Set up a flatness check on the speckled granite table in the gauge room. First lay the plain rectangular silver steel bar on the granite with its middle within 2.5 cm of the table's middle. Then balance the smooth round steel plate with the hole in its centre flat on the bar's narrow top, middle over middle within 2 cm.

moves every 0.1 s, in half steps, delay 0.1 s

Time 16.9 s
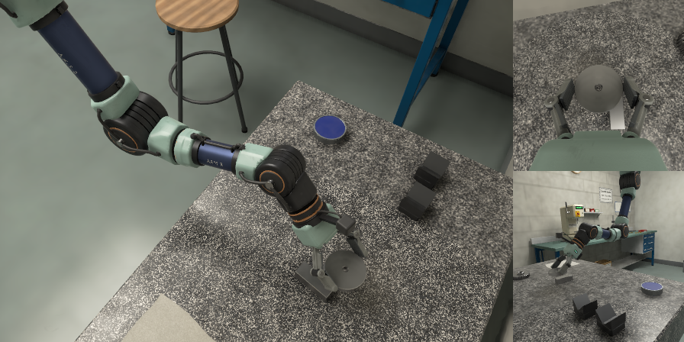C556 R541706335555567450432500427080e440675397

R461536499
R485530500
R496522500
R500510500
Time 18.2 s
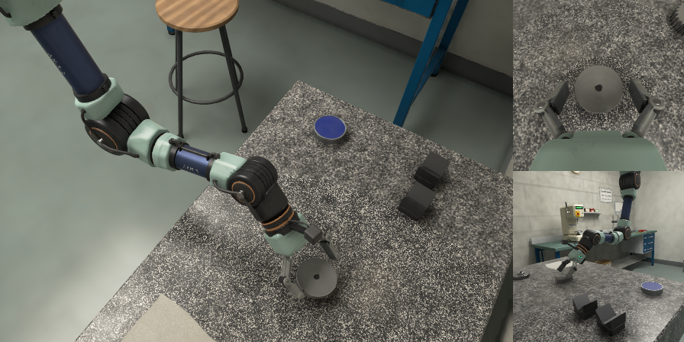C556 R531715334554567449431500427096e432678399

R495492504
R489476509
R480456519
R470438528
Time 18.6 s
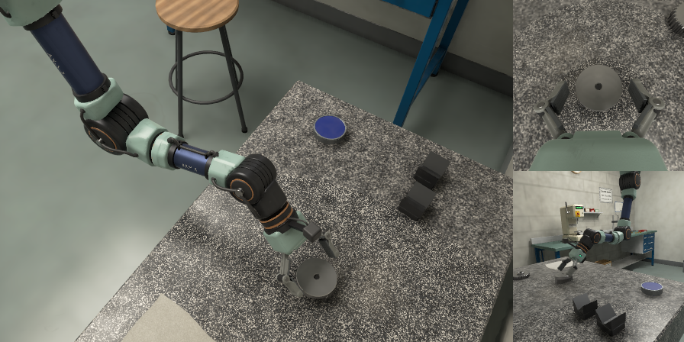C556 R529711336554567449431500427096e429679401

R461430536
R457430542
R460438539
R468450531
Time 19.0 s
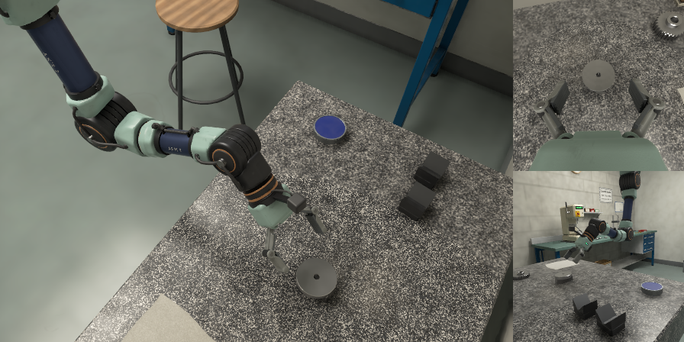C556 R522699342554566449432500427096e424681404

R480470519
R491486510
hold
hold
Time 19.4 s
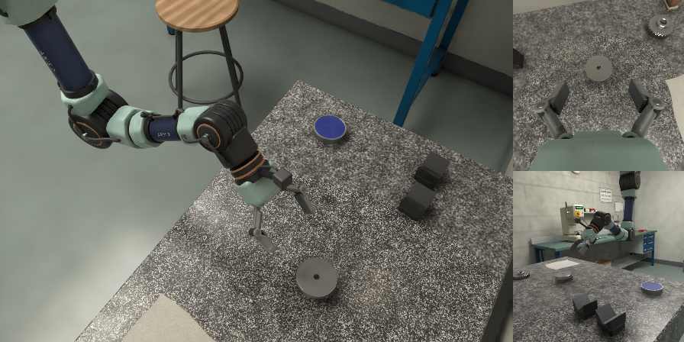C556 R517691347554566449432500427096e421682406

hold
hold
hold
hold
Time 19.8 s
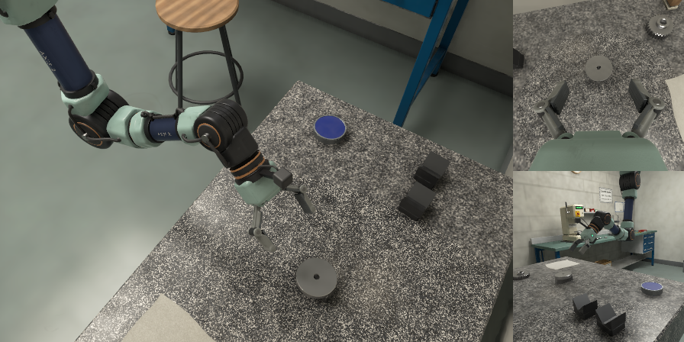C556 R517691347554567449431500427096e421682406

hold
hold
hold
hold
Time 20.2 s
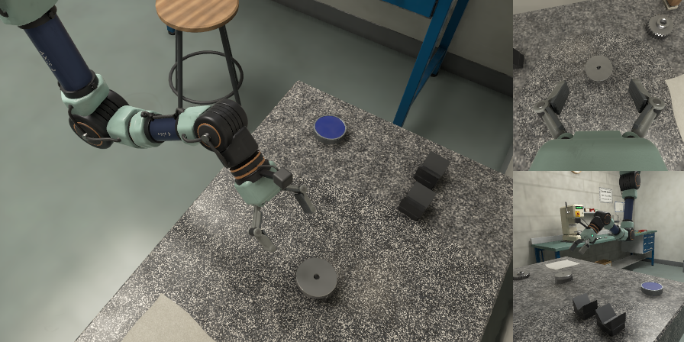C556 R517691347554567449431500427096e421682406

done
